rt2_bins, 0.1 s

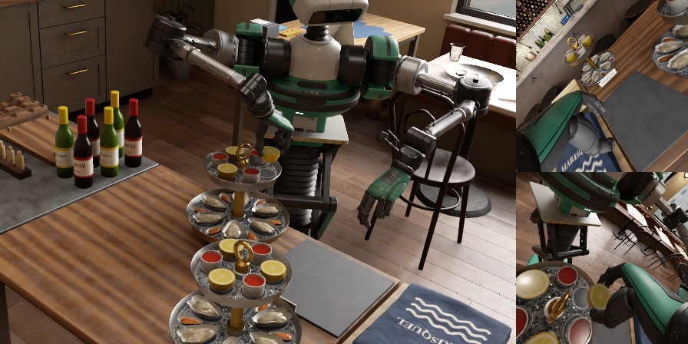R 365 -123 296, 1 -4 -100, -57 82 -4, 44, tips 16 16 124, 24 75 125, 6 75 125, -10 42 56, -22 42 51. L 542 144 220, -1 0 -100, -65 76 1, 50, tips 15 -14 125, 24 -79 125, 6 -79 125, -10 -40 66, -21 -39 60. Base. Camera 1949 -236 1061, -88 5 -46, 0 100 9

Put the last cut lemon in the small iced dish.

0 125 127 124 130 129 115 178 128 128 128 128 128 128 128 128 128 128 128 128 128 128 128 128 128 128 128 128 128 120 128 128 128 128 128 128 128 128 128 128 128 128 128 128 128 128 128 128
